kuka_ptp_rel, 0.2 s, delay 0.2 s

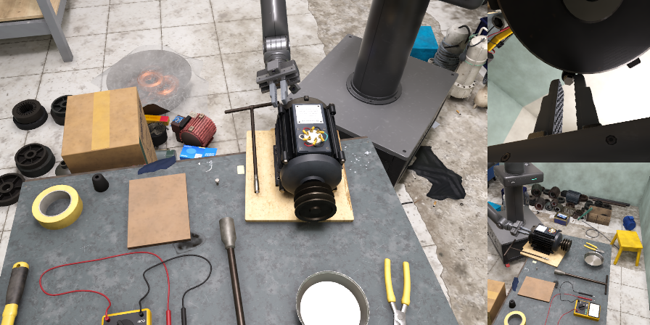R joints 87 108 37 104 60 42 -165, 508 -96 161, 82 57 1, -53 76 38, 15. Camera 1180 293 871, -50 -38 -78, -59 81 -1

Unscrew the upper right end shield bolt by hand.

PTP_REL {A1 -2.46, A2 -1.44, A3 -1.65, A4 -0.26, A5 3.18, A6 2.70, A7 17.30}
